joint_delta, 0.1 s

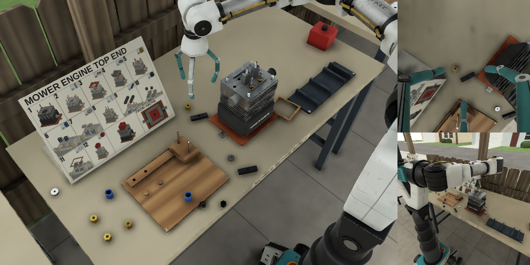R joints 93 32 -104 88 93 -77 -124, 646 -160 131, -2 0 -100, -100 2 2, 102, tips 0 -55 199, 52 30 200, -49 29 199. Torso joints 395. Base. Camera 55 532 1024, 40 -47 -79, -77 -64 0

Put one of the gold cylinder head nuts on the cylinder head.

R443450482415469558466479t500512500i489494500m511494500 B500500500
